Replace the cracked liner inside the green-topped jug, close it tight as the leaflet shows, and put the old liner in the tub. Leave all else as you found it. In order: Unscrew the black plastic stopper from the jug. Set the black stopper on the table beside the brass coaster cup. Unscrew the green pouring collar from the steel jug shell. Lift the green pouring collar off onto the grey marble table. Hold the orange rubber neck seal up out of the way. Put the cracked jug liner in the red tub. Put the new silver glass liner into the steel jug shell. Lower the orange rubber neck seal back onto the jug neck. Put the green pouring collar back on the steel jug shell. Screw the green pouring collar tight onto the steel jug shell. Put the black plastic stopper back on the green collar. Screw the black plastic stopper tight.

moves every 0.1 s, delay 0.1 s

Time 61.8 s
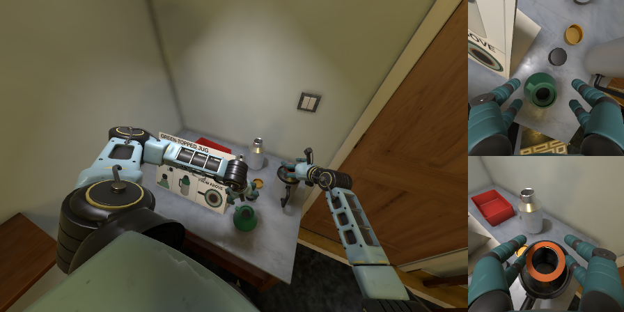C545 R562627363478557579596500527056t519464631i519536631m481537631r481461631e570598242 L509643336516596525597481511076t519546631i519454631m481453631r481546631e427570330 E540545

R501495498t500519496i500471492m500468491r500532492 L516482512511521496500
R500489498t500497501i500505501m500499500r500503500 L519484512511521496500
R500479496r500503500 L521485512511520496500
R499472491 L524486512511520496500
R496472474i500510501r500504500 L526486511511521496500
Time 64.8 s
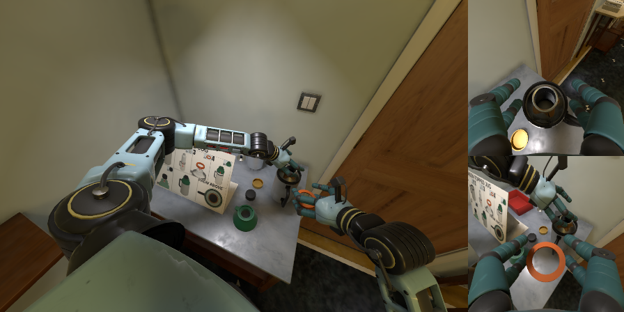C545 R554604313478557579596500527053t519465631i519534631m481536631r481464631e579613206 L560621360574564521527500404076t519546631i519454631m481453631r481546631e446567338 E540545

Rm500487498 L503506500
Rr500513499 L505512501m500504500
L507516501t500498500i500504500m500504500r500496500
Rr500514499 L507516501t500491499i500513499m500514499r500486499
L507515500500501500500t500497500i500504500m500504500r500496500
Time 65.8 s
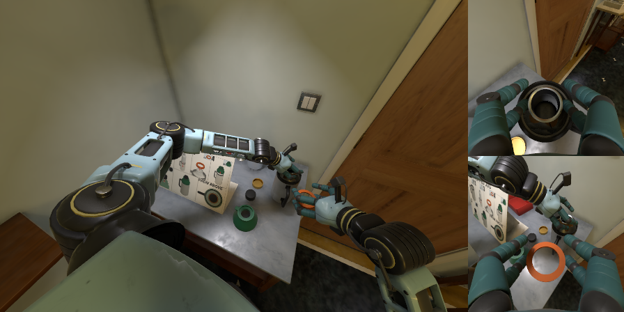C545 R554604313478558579596500527053t519465631i519534631m481536631r481464632e579613206 L564630361574564520526500403049t519533631i519467631m481466631r481533631e451571337 E540545

Rr500516497 Lt500492498i500513497m500514497r500486497
Rm500485498 Lt500486497i500522494m500524494r500476494
Lt500487497r500476494
Rr500516497 Lt500505501i500492502m500502500r500499500
Rr500516497 Lm500502500r500499500
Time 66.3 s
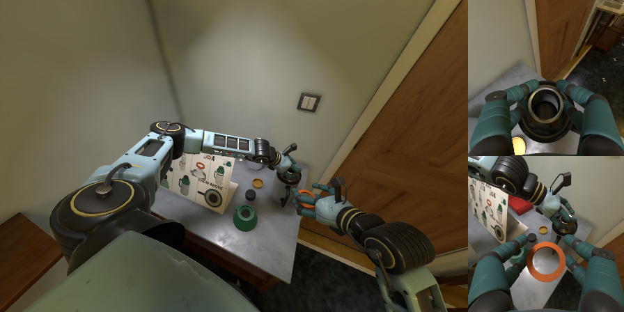C545 R554604313478557579596500527053t519465631i519534631m481536631r481464631e579613206 L564630361574564520526500403018t519520629i519485627m481468631r481531631e451571337 E540545

Rm500484498 L499497499m500503500
Rr500516497 L500494499t500504501m500504500r500497500
Rm500483497 L500486498m500505500r500496500
Rr500516497 L500477498r500495500
Rm500482497 L500466498m500506500e495484503
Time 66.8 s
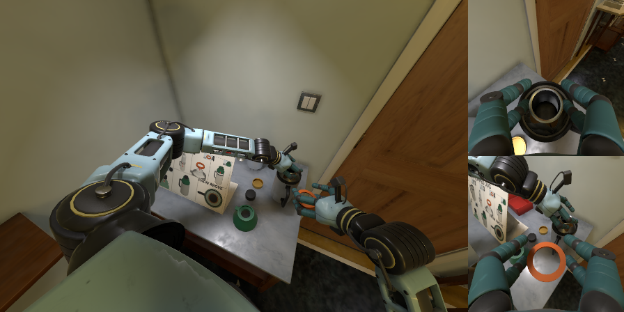C545 R554604313478558579596500527053t519465631i519534631m481536631r481465631e579613206 L564629361574564520526500403043t519530631i519471631m481468631r481533631e451571337 E540545

L499458498r500495500e497480504
Rr500517497 L500449499m500501500r500499500
Rm500481497 L500442499m500498500r500501500
L501437498
Rm500481496 L500435498500499500500
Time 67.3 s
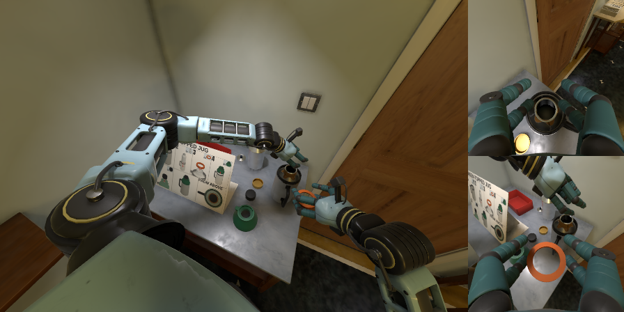C545 R554604313478557579596500527053t519465631i519534631m481536631r481465631e579613206 L564610362574564520526500403044t519530631i519470631m481472631r481529631e448563339 E540545

Rm500480496 L499435499500498500500
L498438499500496500500
L493446502500492500500
Rm500480496 L488456506500489500500
L481469511500485500500
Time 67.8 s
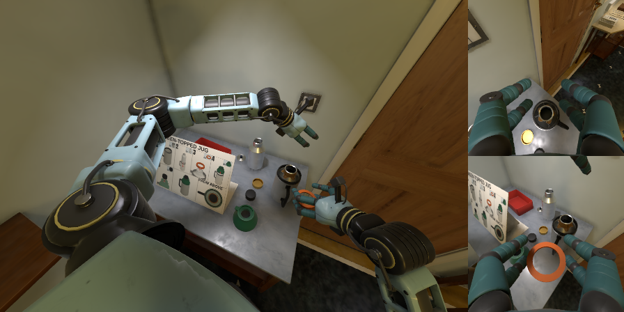C545 R554604313478557579596500527053t519465631i519534631m481536631r481465631e579613206 L563583362573564523531500405044t519530631i519470631m481470631r481529631e447554339 E540545

Rm500479496r500518497 L475481515500482500500e487489497
Re500500501 L468493519500479500500
L462502524500477500500
L459509526500476500500
Rm500478496 L457514527500476501500
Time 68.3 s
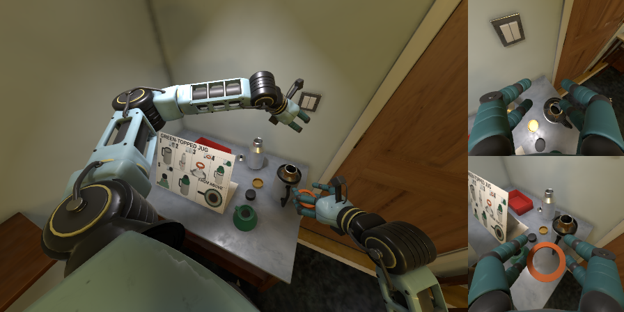C545 R554604313478557579596500527053t519465631i519534631m481536631r481465631e579613206 L551575370564564542555500417044t519530631i519470631m481470631r481530631e440549338 E540545

L456515528500477501500
Rr500519497 L455516528500477501500
Rm500478495 L455516528500476501500
L455516529501476500500
L454517529501476500500
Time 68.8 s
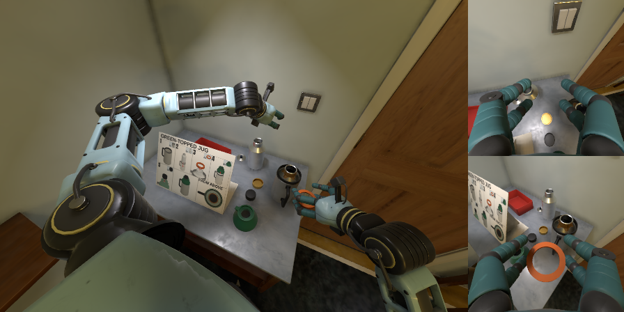C545 R554604313478558579596500527053t519465631i519534631m481536631r481464631e579613206 L532582383546564561580500441044t519530631i519470631m481470631r481530631e432552335 E540545

Rm500478495r500520496 L454517529500476500500
L454518529500476501500
Rm500478495 L455517530500476501500
Rr500521496 L455517530500477501500
L455517529500476501500
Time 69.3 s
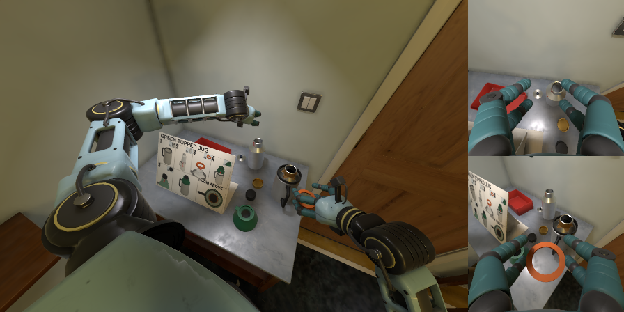C545 R554604313478558579596500527053t519465631i519534631m481535631r481464631e579613206 L512590397522564573596499472044t519530631i519470631m481470631r481530631e427554333 E540545

L454517529500476501500
Rm500477495r500522495 L454517529501476501500
L454517530501476501500
L455517530501477500500
L455517530500477500500e510501505
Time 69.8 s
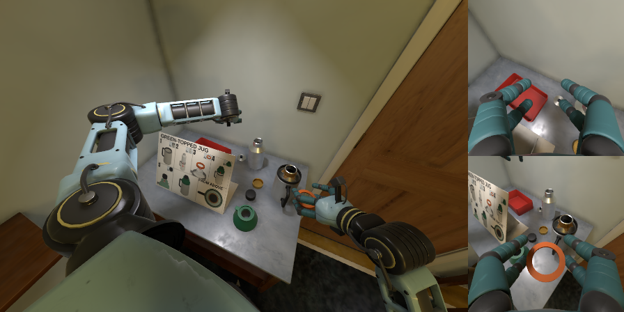C545 R554604313478558579596500527053t519465631i519534631m481535631r481464631e579613206 L491598411494564576600500508044t519530631i519470631m481470631r481530631e427556333 E540545

L455517530500477500500
Rr500523495 L456516530500477501500
L458515528500477501500
L463514524500480501500
L469511520501484500500
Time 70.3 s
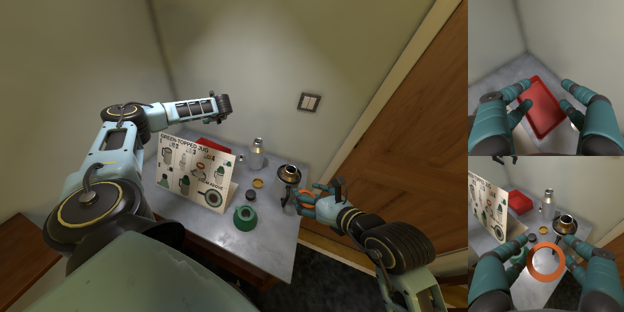C545 R554604313478558579596500526053t519465631i519534631m481535631r481464631e579613206 L471605424469565569591500541044t519530631i519470631m481470631r481530631e432557335 E540545

Rm500476495 L476508515501488500500
Rr500524495 L483505510501491500500
L491503505
L497501501
hold
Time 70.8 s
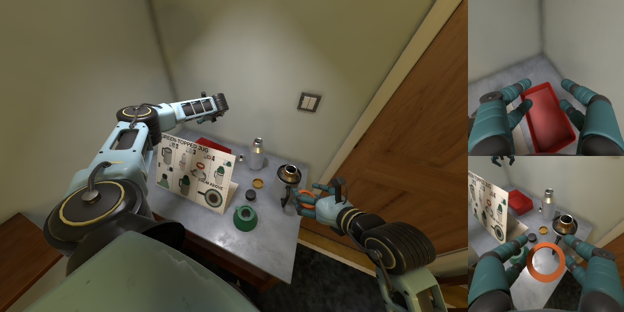C545 R554604313478558579596500526053t519465631i519534631m481535631r481464631e579613206 L460609431456564563582500557044t519530631i519470631m481470631r481530631e438559337 E540545

Rr500525494
hold
L502499497500501500500t500506500i500494500m500494500r500506500
L512500489500506500500t500515500i500485500m500485500r500516500
Rm500475495r500525494 L524502480500513500500r500515500
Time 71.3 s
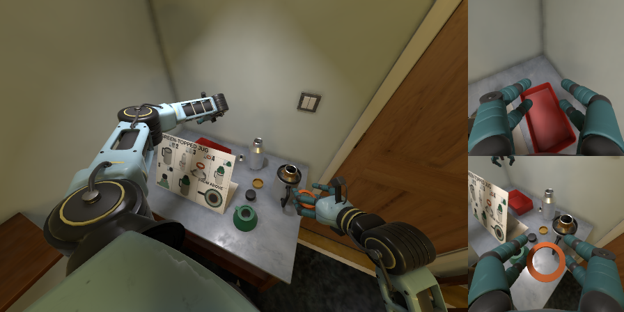C545 R554604313478558579596500527053t519465631i519534631m481535631r481465631e579613206 L460609431456564563582500557045t519531631i519470631m481470631r481530631e438559337 E540545

L533503473500519500500
Rm500475494 L538503470500522500500
Rr500525494 L540504468500523500500
Rm500474494 L541504468499523500500
L541505468499523500500
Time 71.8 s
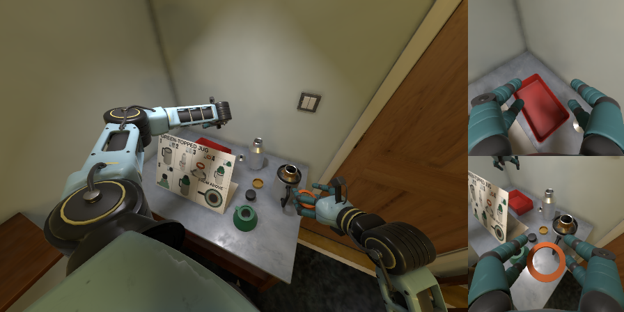C545 R554604313478558579596500527053t519465631i519534631m481536631r481465631e579613206 L474611422474564572594500534073t519545631i519456631m481456631r481545631e431559334 E540545

Rr500526494 L541505469499523500500
L541504468500523500500
L541504468500524500500
Rm500473494 L541504468499524499500
L541504469499524499500
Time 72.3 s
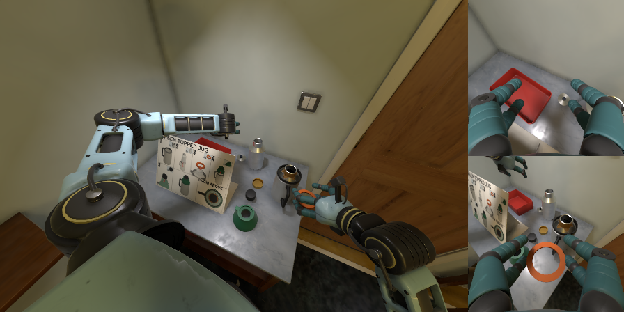C545 R554604313478558579596500527053t519465631i519534631m481536631r481465631e579613206 L492613409499564577600501501073t519545631i519456631m481456631r481545631e426559332 E540545

L541504469499524499500e500499500
Rm500473493 L541504469500524500500e501497501
L541504469500524500500
Rr500527494 L541504469500524500500
L541504469500523499500
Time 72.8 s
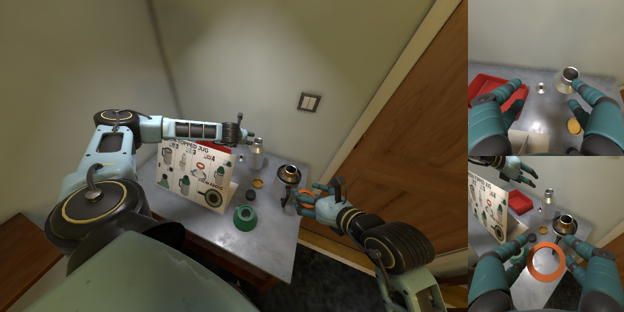C545 R554604313478557579596500527053t519465631i519534631m481535631r481465631e579613206 L510615396525564572594501466073t519545631i519455631m481456631r481545631e426559332 E540545

Rm500472493 L541504469500523499500
L541504470500523500500
L541504470500524500500
L541504469500524500500
L541504469499524499500
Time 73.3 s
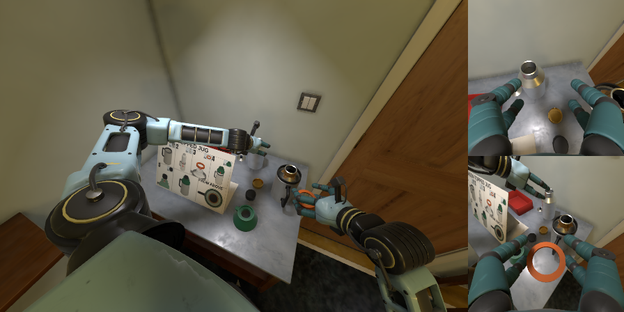C545 R554604313478558579596500527053t519465631i519534631m481535631r481465631e579613206 L528618383548564559577501437073t519545631i519455631m481456631r481545631e430561334 E540545

L541504470499524499500e519500507
Rr500528494 L541504470500524500500e523498508
Rm500471493 L541504470500523500500
L541503471500523500500
L540503472500522499500
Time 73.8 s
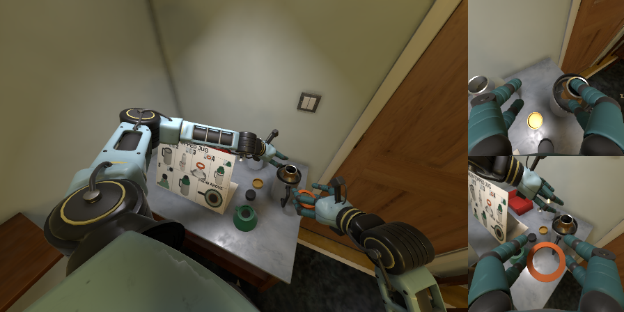C545 R554604313478558579596500526053t519465631i519534631m481535631r481465631e579613206 L547620370566565539551500414073t519545631i519455631m481456631r481545631e438561337 E540545

Rm500471492 L536503474500520499500
L524501482500514499500
Rr500528493 L512499490
hold
Rm500470492
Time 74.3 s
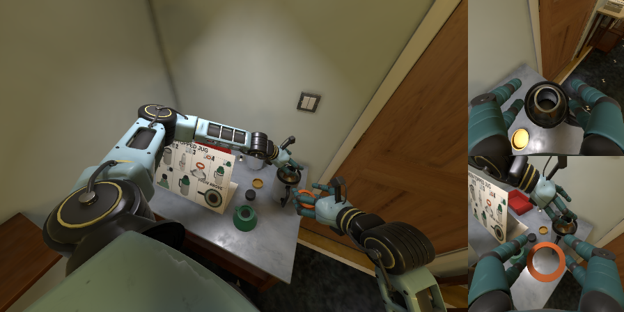C545 R554604313478558579596500526053t519465631i519534631m481535631r481465631e578613206 L560621361574564521527500404073t519545631i519455631m481456631r481545631e447560339 E540545

Rr500529493
hold
hold
L502507499t500497500i500504500m500503500r500496500
L504514499500500501500t500488500i500517499m500516499r500483499
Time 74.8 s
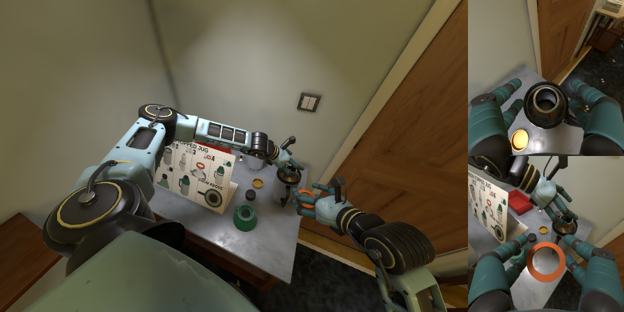C545 R554604313478558579596500527053t519465631i519534631m481535631r481465631e579613206 L560621361574564520527500404073t519545631i519455631m481456631r481545631e448560339 E540545

L506518499t500496500i500506500m500506500r500494500
L507518499t500486498i500521497m500521497r500479497
Rr500529492 L507516500t500504500i500494500m500495500r500506500
Rm500469491 L506514500t500495500i500505500m500505500r500495500
Rr500530492 L504510500t500496501i500502501m500500501r500501501
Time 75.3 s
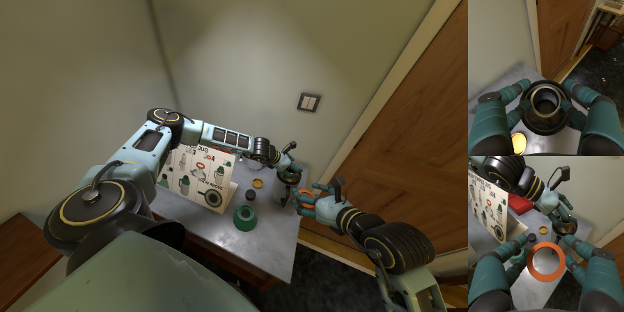C545 R554604313478558579596500526053t519465631i519534631m481535631r481465631e579613206 L563628361573565520527500404046t519533630i519471630m481469631r481531630e452563339 E540545

Lt500495500i500505500m500501500r500499500
L500502499t500495500i500504500m500499500r500501500
Li500503499m500504499r500496499
Lt500490498i500514497m500517497r500484497
Lt500483495i500527491m500530491r500470492
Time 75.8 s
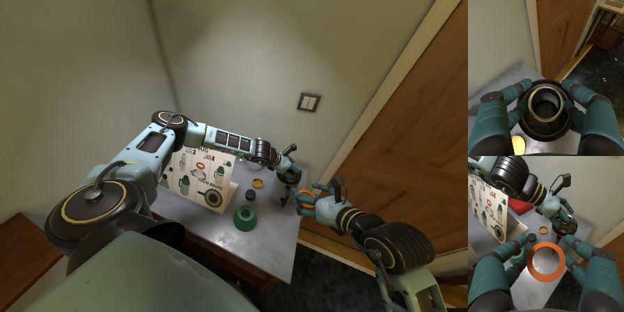C545 R554604313478557579596500527053t519465631i519534631m481535631r481465631e579613206 L564631361573565520527500404042t519530631i519472631m481467631r481534631e454565339 E540545

Lt500478492i500533485m500538485r500462486
L500499498t500505502i500491502m500504500r500495500
Rm500468491 L500497498m500505500r500495500
L500495498m500506500r500494500e502494501
L500492499m500508500r500492500
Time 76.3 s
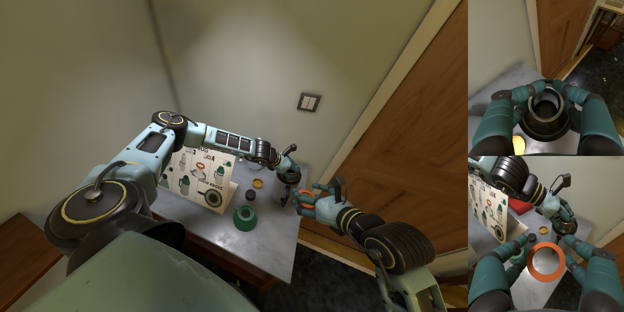C545 R554604313478557579596500527053t519465631i519534631m481535631r481465631e579613206 L564631361573565520527500404019t519521630i519486628m481468631r481532631e454565339 E540545

Rr500531491 L500488499m500509499r500491499
L500485498m500510499r500490499
L499483498r500490499
L500482497m500511498r500489498
L500482498m500512498r500488498
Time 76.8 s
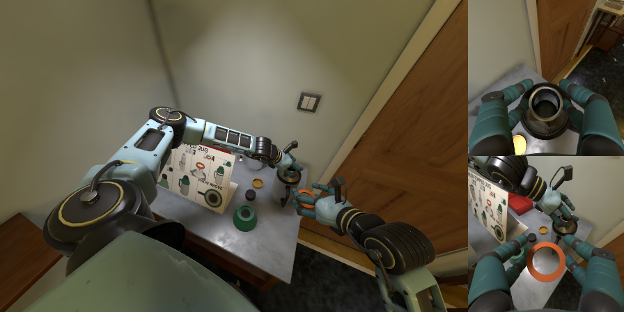C545 R554604313478557579596500527053t519465631i519534631m481535631r481465631e579613206 L564626361573565520527500404037t519527631i519473631m481468632r481532632e453562339 E540545

Rm500467490 L500488498m500513498r500487498
Lm500514497r500486497
L499497498m500515497
Lr500485497
Lm500516496r500484496
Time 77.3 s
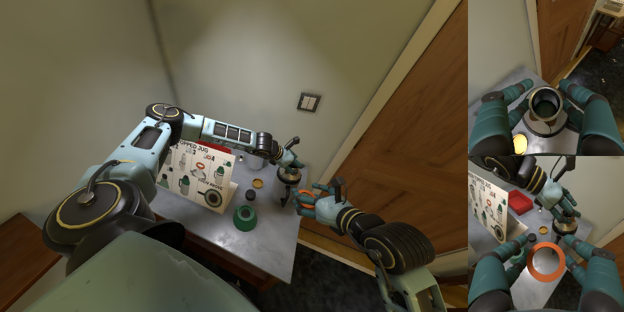C545 R554604313478558579596500527053t519465631i519534631m481535631r481465631e579613206 L564622361573565520527500404037t519527631i519473631m481468632r481531632e452560339 E540545

Lm500517496
Rr500532491 Lm500518496r500483496
Lm500518495
L500498498t500499499m500511497r500489497
Rr500532490 L500488498t500495499i500506499
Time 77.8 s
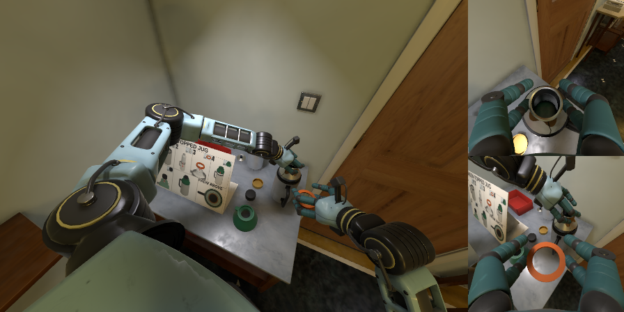C545 R554604313478558579596500527053t519465631i519534631m481535631r481465631e579613206 L564622361573565520527500404037t519527631i519473631m481469632r481531632e452559339 E540545

Rm500466490 L500476498t500490497i500514496m500518495r500482495
L500462499t500484495i500523492m500527492r500473492
L500454498t500486495i500522492m500530491r500471491
L500449498t500508502i500490503m500507500r500494500e495476499
L500448498m500507500r500493500
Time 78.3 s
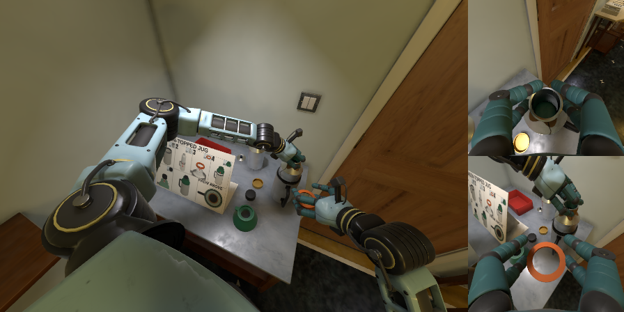C545 R554604313478557579596500527053t519465631i519534631m481535631r481465631e579613206 L564612361573565520527500404004t519512627i519492625m481469631r481531631e450555339 E540545

Rm500466489 L501452498m500509499r500492499
L500459498m500510499r500490499
L500472498m500512498r500489498
Rm500465489 Lm500513498r500488498
Lm500514497r500486497
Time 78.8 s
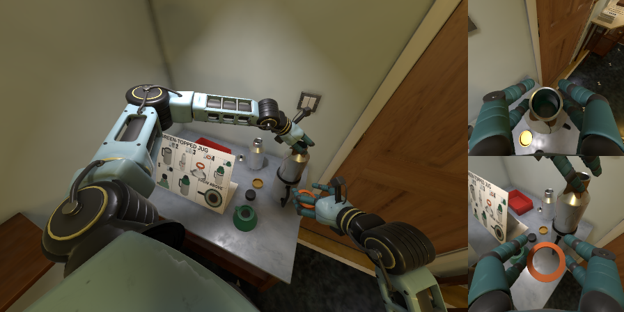C545 R554604313478557579596500527053t519465631i519534631m481535631r481465631e579613206 L564593361573565520527500404034t519525631i519475631m481468632r481532632e448547339 E540545

Lm500515497r500485497
Rr500533490 Lm500516497r500484497
L500498498m500517496r500483496
L500494498m500518496r500482496
L499489498m500519495r500481495
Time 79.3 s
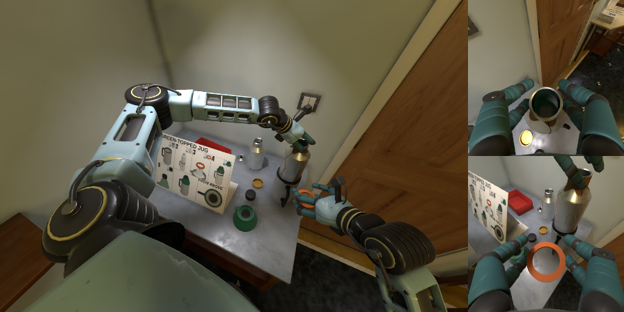C545 R554604313478558579596500527053t519465631i519534631m481535631r481465631e579613206 L564592361573565520527500404035t519526631i519475631m481469632r481531632e448547339 E540545

L496484500500499500500m500520495r500480495
L492480503500496500500r500479495
L486478507501493500500m500522494
Rm500464489 L480479511501490500500r500477494
L473483516500486500500m500523493
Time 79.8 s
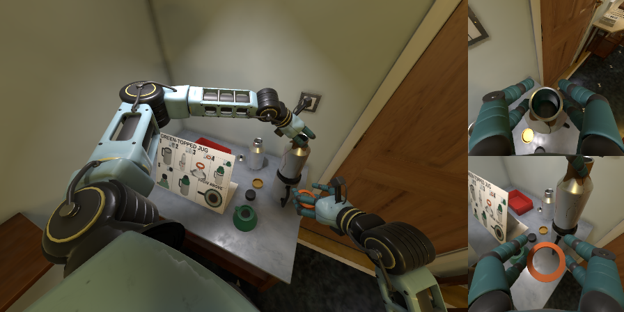C545 R554604313478557579596500527053t519465631i519534631m481535631r481465631e579613206 L562586363573565523531500405035t519526631i519475631m481469632r481531632e446545338 E540545

L466489520500482500500m500524493r500476493
L461497523500479500500m500525492r500475493
L458504525500477500500m500526492r500474492e479502494
L457509526500477500500m500527491r500473492e481504494
Rm500464488 L457511527500476501500r500472491e482504494
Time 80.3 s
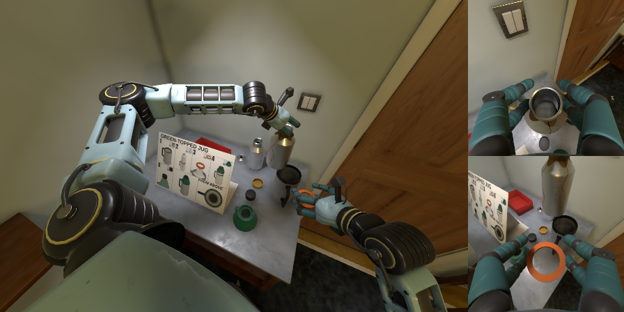C545 R554604313478557579596500527053t519465631i519534631m481535631r481465631e579613206 L547582372564564541554500416035t519526631i519475631m481469632r481531632e436545336 E540545

L457512527500476501500m500528490r500471491e483504494
Rr500534489 L456512527501476501500m500529490r500470490
L456512527501476500500m500530490r500469490
Rm500463488 L456512527501476501500r500468489
L457512527500476501500m500531489r500467489
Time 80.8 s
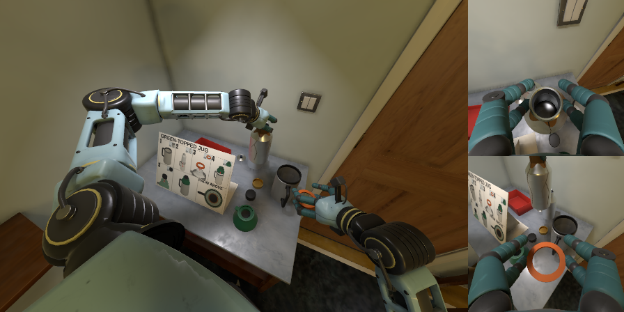C545 R554604313478558579596500527053t519465631i519534631m481535631r481465631e579613206 L528588385546564561580500440035t519526631i519475631m481470632r481531632e428547333 E540545

L457512527500476501500m500532488
L457512527500476500500m500533488r500466488
L457513527500476500500r500465487
L457513527501476501500m500534487r500464487
L457512527501476501500m500535486r500463486
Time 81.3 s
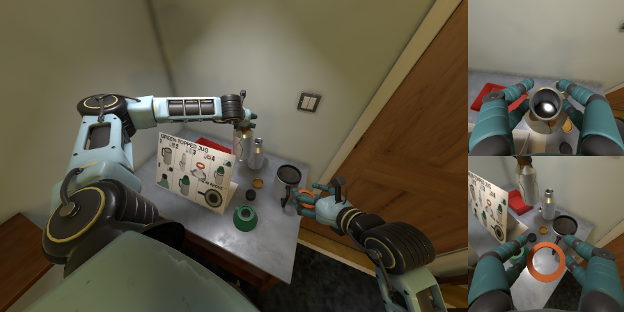C545 R554604313478558579596500527053t519465631i519534631m481535631r481465631e579613206 L509593398522565573596500471035t519526631i519475631m481470632r481531632e425550332 E540545

L457512527501476501500m500536486
L457512527500476501500r500462485e507500503
L457512527500476501500m500537485r500461484e510499505
L457512528500476500500m500538484
L457512528500476500500r500460483
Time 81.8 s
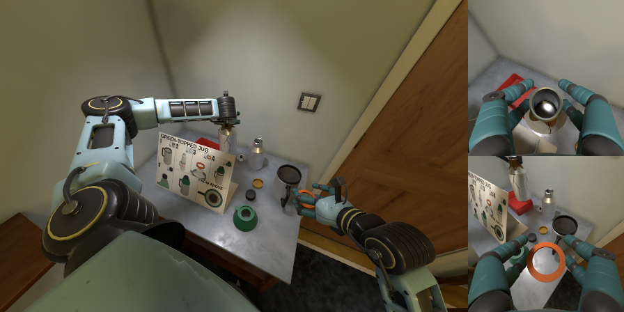C545 R554604313478558579596500526053t519465631i519534631m481535631r481465631e579613206 L490599411495565576600500506035t519526631i519475631m481470632r481531632e426551332 E540545

Rm500462487 L458512528501476501500m500539483r500459482
Rr500535489 L458512527501476501500m500540483
L460511526501477501500r500458482
L464509522500480500500m500541482
L469507518500483500500
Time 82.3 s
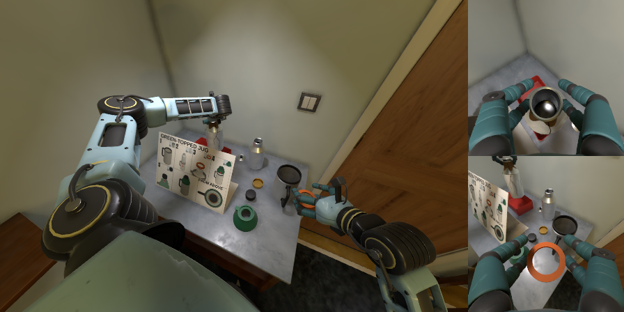C545 R554604313478558579596500526053t519465631i519534631m481535631r481465631e579613206 L471605424469564570591500541035t519526631i519475631m481470632r481530632e432552335 E540545

L477505514501487500500m500542482
L483504509501490501500
L490501505
hold
hold
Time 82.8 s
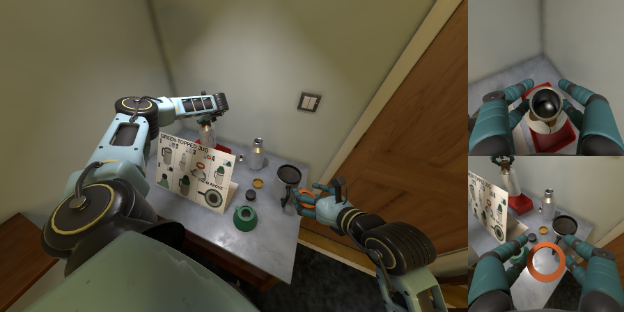C545 R554604313478558579596500526053t519465631i519534631m481535631r481465631e579613206 L460608431456564563582500558035t519526631i519475631m481470632r481530632e439554337 E540545

L500499498500500500500
Rr500535488
Rm500461487
L501498497
hold
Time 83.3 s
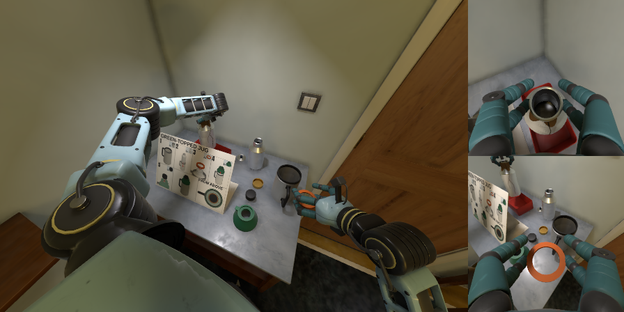C545 R554604313478558579596500527053t519465631i519534631m481535631r481465631e579613206 L460609431455564562582501558035t519526631i519475631m481470632r481530632e439554337 E540545

hold
hold
Rr500536488
L500499498
L500506498
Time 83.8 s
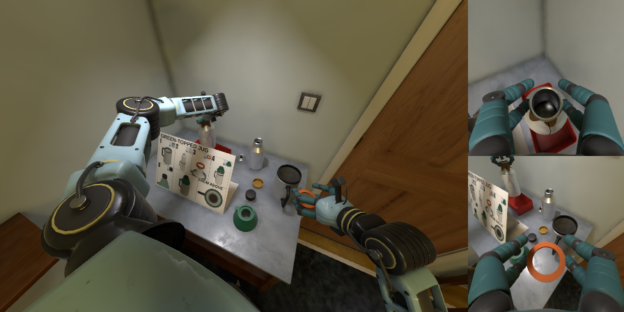C545 R554604313478558579596500527053t519465631i519534631m481535631r481465631e579613206 L460609431455564562582501558035t519526631i519475631m481470632r481530632e439554337 E540545

L500516497
L500529496
L501539496
L500543497
L501540498
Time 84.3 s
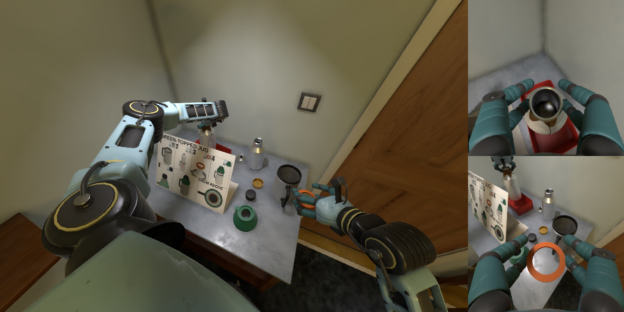C545 R554604313478558579596500527053t519465631i519534631m481535631r481465631e579613206 L460618431455564562581501558035t519526631i519475631m481470632r481530632e441557338 E540545

L500531498
L501520497t500506500i500493500m500537484r500463484
L500510497t500518500i500481500m500526491r500474491
L500504497t500519500i500481500m500523492r500477492
Lt500514500m500520494r500480494
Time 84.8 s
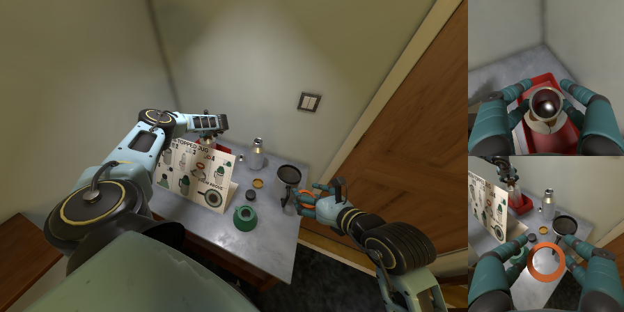C545 R554604313478558579596500527053t519465631i519534631m481535631r481465631e579613206 L460631430455564562582501558046t519531631i519469631m481470632r481531632e446563338 E540545

Lm500518495r500482495
Lm500516496r500485496
Lm500513496r500487496
Rm500460487 Lm500511497r500490497
Lm500508498r500493498
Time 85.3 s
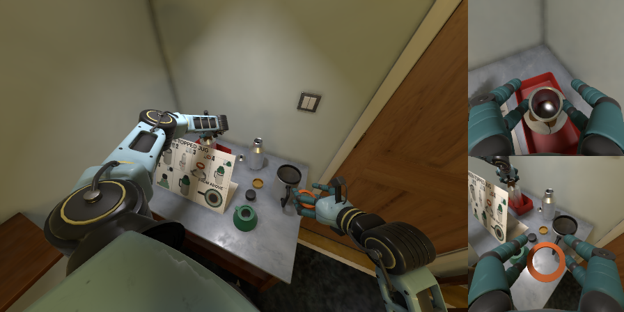C545 R554604313478558579596500527053t519465631i519534631m481535631r481465631e579613206 L460632431455564562582500558074t519545631i519455631m481469631r481531631e446564338 E540545

Lm500506499r500495499
Rm500460486r500537488 Lm500503499r500498500
Lm500501500r500500501
Lm500498500r500502500
Lm500496500r500504500
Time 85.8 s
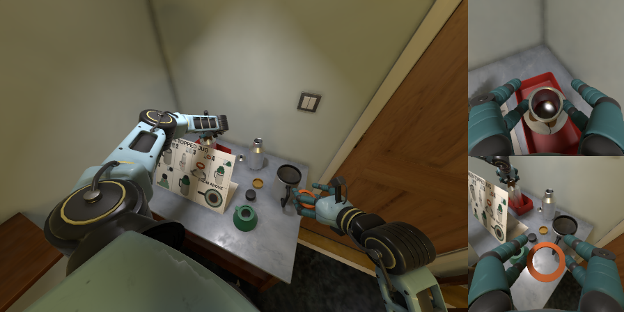C545 R554604313478558579596500527053t519465631i519534631m481535631r481465631e579613206 L460632431455564562582501558074t519545631i519455631m481468630r481532631e446564338 E540545

Lm500494500r500506500
Lm500492500r500509500
Lm500491500r500509500
Lr500507500
Lm500495500r500505500
